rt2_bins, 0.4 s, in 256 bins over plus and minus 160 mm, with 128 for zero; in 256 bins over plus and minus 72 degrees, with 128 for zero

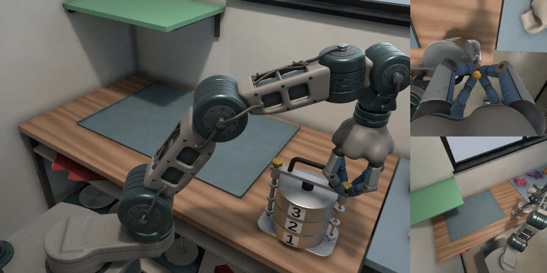R 409 -474 189, 1 -1 -100, -68 -73 0, 16, tips 0 -22 155, 15 0 156, 0 13 156, -19 0 157. Base. Camera -223 -525 667, 70 46 -55, 56 -83 2

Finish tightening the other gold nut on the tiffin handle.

0 128 128 128 128 128 114 253 128 128 128 128 128 128 128 128 128 128 128 128 128 128 128
